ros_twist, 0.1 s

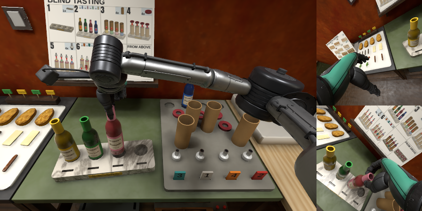R 497 -38 233, -1 1 -100, 100 -7 -1, 17, tips 15 30 124, 23 62 125, 6 62 125, -10 44 56, -22 42 51. L 431 369 241, 0 0 -100, -100 0 0, 96, tips 15 12 123, 21 -106 124, 4 -106 125, -13 -107 122, -28 -104 102. Base. Head -22 33. Camera 126 -33 536, 72 -31 -62, -37 -93 4

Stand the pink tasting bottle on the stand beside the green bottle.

right_twist: {linear: {x: 0.000, y: 0.000, z: 0.000}, angular: {x: 0.00, y: 0.00, z: 0.00}}
right_gripper: {position: 0.002}
right_thumb: {thumb_x: 0.000, thumb_y: 0.000, thumb_z: 0.000}
right_index: {index_x: 0.000, index_y: 0.000, index_z: 0.000}
right_middle: {middle_x: 0.000, middle_y: 0.000, middle_z: 0.000}
right_ring: {ring_x: 0.000, ring_y: 0.000, ring_z: 0.000}
right_little: {little_x: 0.000, little_y: 0.000, little_z: 0.000}
left_twist: {linear: {x: 0.000, y: 0.000, z: 0.000}, angular: {x: 0.00, y: 0.00, z: 0.00}}
left_gripper: {position: 0.096}
left_thumb: {thumb_x: 0.000, thumb_y: 0.000, thumb_z: 0.000}
left_index: {index_x: 0.000, index_y: 0.000, index_z: 0.000}
left_middle: {middle_x: 0.000, middle_y: 0.000, middle_z: 0.000}
left_ring: {ring_x: 0.000, ring_y: 0.000, ring_z: 0.000}
left_little: {little_x: 0.000, little_y: 0.000, little_z: 0.000}
cmd_vel: {linear: {x: 0.000, y: 0.000}, angular: {z: 0.00}}
head: {pan: 0.00, tilt: 0.00}
